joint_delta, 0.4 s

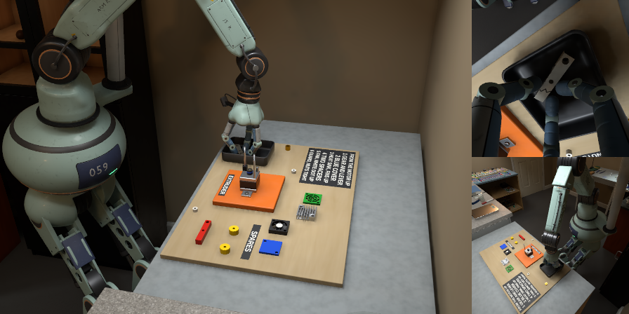R joints -37 35 109 -13 37 -4, 335 265 35, -7 -10 -99, 61 78 -12, 19, tips 0 -21 146, 11 10 144, -13 10 143. Torso joints 251. Base. Camera 1110 -698 717, -56 67 -49, 78 63 -3

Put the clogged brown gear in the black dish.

R496457501512542489509t500499501i508501502m494501503 B500500500
